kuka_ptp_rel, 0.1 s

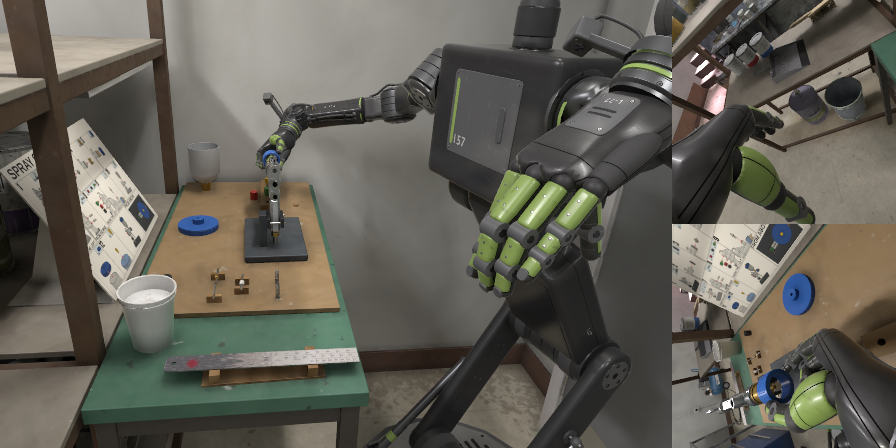R joints 136 117 -138 71 -40 81 -149, 306 -522 181, 23 97 0, 69 -16 -71, 22, tips 15 21 124, 15 72 125, 7 45 62, -11 43 56, -22 42 51. L joints 53 111 -31 130 98 -67 30, 332 385 352, 0 0 -100, -100 0 0, 96, tips 15 12 123, 21 -106 124, 4 -106 125, -13 -107 122, -28 -104 102. Torso joints 454. Base. Camera 637 653 534, -37 -84 -40, -92 39 4

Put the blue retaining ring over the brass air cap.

R: PTP_REL {A1 -0.14, A2 0.19, A3 -0.02, A4 0.60, A5 -0.08, A6 -0.43, A7 0.15}
R: GRIP(6.6)
